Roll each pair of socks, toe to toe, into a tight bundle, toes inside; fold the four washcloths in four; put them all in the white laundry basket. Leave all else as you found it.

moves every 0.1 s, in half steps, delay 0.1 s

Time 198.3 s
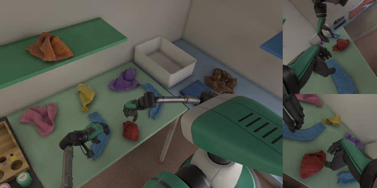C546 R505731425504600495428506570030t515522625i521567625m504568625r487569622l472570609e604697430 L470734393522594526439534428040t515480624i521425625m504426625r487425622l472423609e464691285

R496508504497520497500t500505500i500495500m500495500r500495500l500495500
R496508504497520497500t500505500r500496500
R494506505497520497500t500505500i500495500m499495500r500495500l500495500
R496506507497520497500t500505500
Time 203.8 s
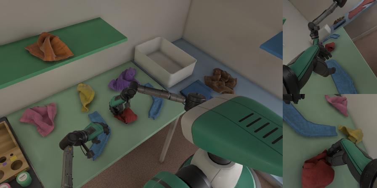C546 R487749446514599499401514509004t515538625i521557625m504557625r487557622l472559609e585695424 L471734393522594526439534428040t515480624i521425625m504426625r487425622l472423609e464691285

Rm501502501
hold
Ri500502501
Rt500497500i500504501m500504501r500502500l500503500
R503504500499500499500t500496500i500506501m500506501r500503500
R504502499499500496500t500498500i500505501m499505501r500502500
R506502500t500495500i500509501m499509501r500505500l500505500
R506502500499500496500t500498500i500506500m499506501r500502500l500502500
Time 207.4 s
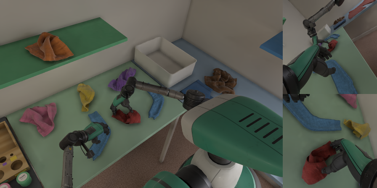C546 R495745445534594497406535508091t515496624i521603625m504601625r487598622l473596607e582690424 L471734393522594526439534428040t515480624i521425625m504426625r487425622l472423609e464691285

R507502499t500496499i500504498m500510499r500505499l500505497
R506502500499500493500t500496499i500504498m500510499r500505499l499506497
R506504500t500497499i500502499m500510499r500505500l499506497
R504504499i500501500m500508499
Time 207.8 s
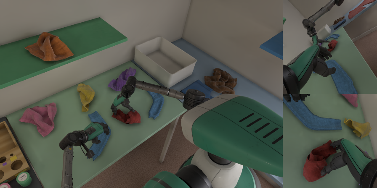C546 R497744445537593497407537508096t515490624i521605624m504607625r487604621l473600605e582690424 L471734393522594526439534428040t515480624i521425625m504426625r487425622l472423609e464691285

R504504499499500496500l500502499
Rm500505499
Rt500499500m500503499
R501504499
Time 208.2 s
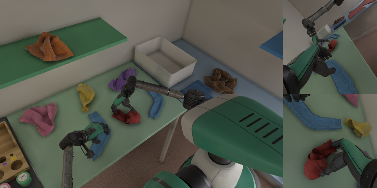C546 R497744445538593497408538508096t515488623i521606624m504610625r487607622l472604602e582690425 L471734393522594526439534428040t515480624i521425625m504426625r487425622l472423609e464691285

Rm500502500
Rm500501500
Rm500500501
Rm500499500
hold
R503504500m500498500
hold
Rm500498501
Rm500498501
Rm501498501
Rm501498501
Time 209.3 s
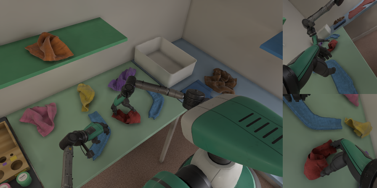C546 R497744445538592497408538508096t515488623i521606624m504607625r487607622l472604602e582689424 L470734393522594526439534428040t515480624i521425625m504426625r487425622l472423609e464691285

hold
Rm500498501
hold
hold
hold
hold
Rm500501500
hold
hold
hold
hold
Rm499501500
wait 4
Rm500502499
hold
hold
R499502499500496497500
R493502498500488497500
R487502498499480499500
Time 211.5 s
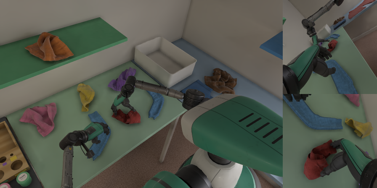C546 R497744445539592498408539506096t515488623i521606624m504606625r487607622l472604602e581689424 L471734393522594526439534428040t515480624i521425625m504426625r487425622l472423609e464691285

R485502498500476500500m500502501
R483502497500476500500
R485502498500476500500
R486504497499476499500m501504500
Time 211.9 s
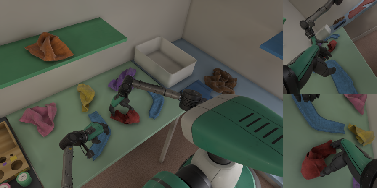C546 R494744445539592504408539491096t515488623i521606624m503605626r487607622l472604602e577688422 L471734393522594526439534428040t515480624i521425625m504426625r487425622l472423609e464691285

R486502497499476499500
R485502498499476499500
R485504498501476499500m501505499
R486504497501478499500
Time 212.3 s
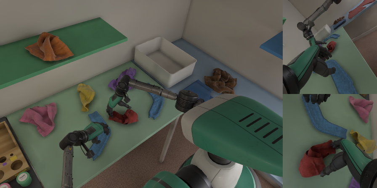C546 R490744445537592510411539475096t515488623i521606624m504605626r487607622l472604602e571686418 L471734393522594526439534428040t515480624i521425625m504426625r487425622l472423609e464691285

hold
R499502499m500505499
Rm500505499
hold
R501502499 Lt500498500i500501500m500502500r500502500l500502500
R503492500499504499500 Lt500496500m500501500
